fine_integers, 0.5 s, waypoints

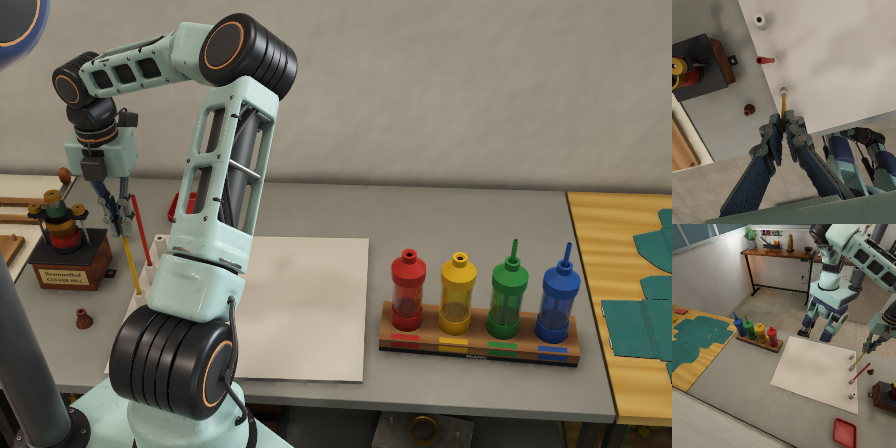R 255 461 225, -1 0 -100, 57 -82 0, 7. Base. Camera -258 -501 1058, 57 52 -64, 65 -76 -3
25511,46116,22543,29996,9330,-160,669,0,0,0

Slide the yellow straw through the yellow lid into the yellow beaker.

26891,44117,32400,30112,9071,-125,641,1,1,0
